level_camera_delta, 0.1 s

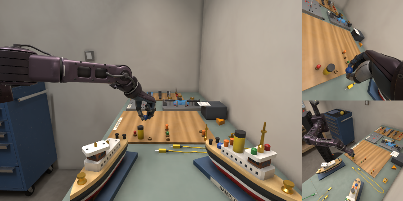R -24 235 645, 4 100 3, 80 -5 59, 12, tips 12 27 104, 21 53 106, 5 50 105, -9 34 50, -18 34 45. Base. Camera 357, 0 26 97, 100 1 0

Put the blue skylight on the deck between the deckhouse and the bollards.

R477490466500518500488t501508498i498494498m500498499r500501499l500500499 B500500500
